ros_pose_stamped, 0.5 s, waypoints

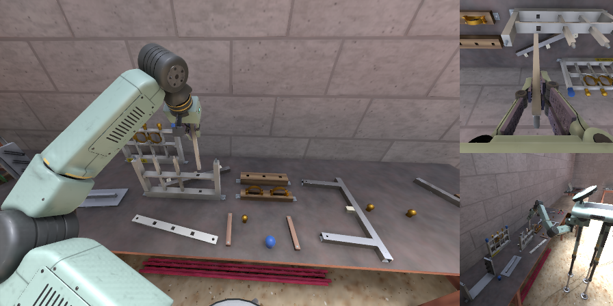R 708 162 318, 55 2 -84, -2 100 1, 11. Base. Head 4 35. Camera 244 6 558, 82 6 -57, 7 -100 0
pose: {position: {x: 0.7076, y: 0.1622, z: 0.3182}, orientation: {x: -0.008, y: 0.959, z: 0.006, w: 0.284}}
gripper: {position: 0.0110}
base: {forward: 0.0000, left: 0.0000, turn_left: 0.000}
head: {pan: 0.072, tilt: 0.602}

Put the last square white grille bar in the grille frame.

pose: {position: {x: 0.7006, y: 0.1701, z: 0.2275}, orientation: {x: -0.004, y: 0.959, z: 0.005, w: 0.282}}
gripper: {position: 0.0000}
base: {forward: 0.0001, left: -0.0003, turn_left: 0.000}
